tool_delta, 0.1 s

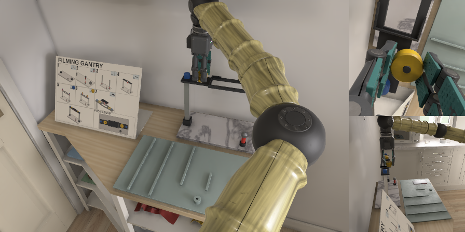R 74 466 758, 0 100 -1, -33 -1 -95, 39. Camera 765, -3 66 75, 100 5 0

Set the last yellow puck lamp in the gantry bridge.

R492479502502500500491
